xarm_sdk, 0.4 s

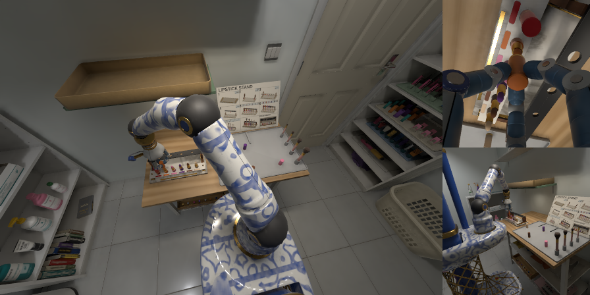R 442 357 129, 0 1 -100, 98 -18 0, 14, tips 0 -14 146, 14 8 146, -13 7 146. Base. Head -11 54. Camera 12 137 771, 58 -12 -80, -20 -98 0
arm.set_servo_cartesian([441.6, 357.1, 128.7, 179.9, -0.6, 79.7])
arm.set_gripper_position(85)
arm.move_thumb(0.0, -14.3, 145.8)
arm.move_index(14.5, 8.2, 146.2)
arm.move_middle(-12.5, 7.3, 146.1)
base.move(0.0, 0.0, 0.0)
head.move(-11.4, 53.5)

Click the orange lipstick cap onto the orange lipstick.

arm.set_servo_cartesian([441.0, 358.6, 120.3, 179.4, -1.1, 79.7])
arm.set_gripper_position(2)
arm.move_thumb(0.0, 2.8, 136.1)
arm.move_index(-7.8, -4.7, 131.2)
arm.move_middle(10.8, -5.1, 130.1)
base.move(0.0, 0.1, 0.0)
head.move(-11.3, 53.5)
